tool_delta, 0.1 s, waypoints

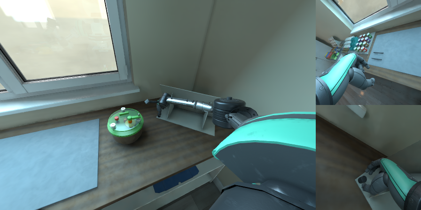R 29 561 648, 1 100 4, -9 -4 99, 36, tips 15 21 124, 24 72 125, 6 72 125, -10 40 66, -22 39 60. L -560 259 -30, 1 100 0, 91 -1 -42, 21, tips 15 -22 125, 15 -72 125, 7 -43 74, -10 -40 66, -22 -39 60. Base. Head -35 35. Camera 611, 2 61 79, 100 -3 0

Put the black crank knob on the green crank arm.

R502499524500500501499t500500500i500500500m500499500r500500500l501500500 L499500500500500499499t500500500i500500500m500500500r500500500l500500500 B500500500 E499499
